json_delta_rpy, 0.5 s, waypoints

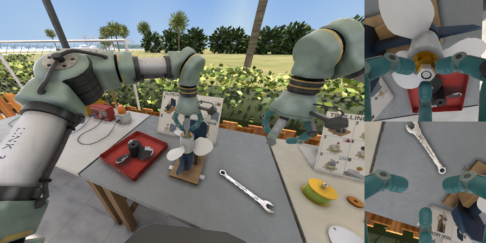R 427 -245 296, 0 0 -100, 29 96 0, 46, tips 0 -31 133, 27 16 133, -26 16 133. L 504 27 253, 0 0 -100, -100 -3 0, 28, tips 0 22 133, 19 -11 133, -19 -11 133. Base. Camera 116 7 535, 85 9 -52, 10 -100 0

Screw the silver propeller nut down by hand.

{"right": {"position": {"x": 0.1, "y": 0.0, "z": -0.1}, "grip": 0.33, "thumb": {"thumb_x": 0.0, "thumb_y": -0.1, "thumb_z": -0.5}, "index": {"index_x": -0.5, "index_y": 0.0, "index_z": 0.4}, "middle": {"middle_x": -0.4, "middle_y": -0.2, "middle_z": -0.7}}, "left": {"position": {"x": 0.1, "y": -0.6, "z": -0.2}, "rotation": {"roll": 0.0, "pitch": -0.3, "yaw": 71.8}, "grip": 0.20, "thumb": {"thumb_x": 0.0, "thumb_y": -0.5, "thumb_z": 0.0}, "index": {"index_x": 0.1, "index_y": -0.1, "index_z": -0.1}, "middle": {"middle_x": 0.1, "middle_y": -0.2, "middle_z": 0.0}}, "base": {"forward": 0.2, "left": 0.1, "turn_left": 0.0}}
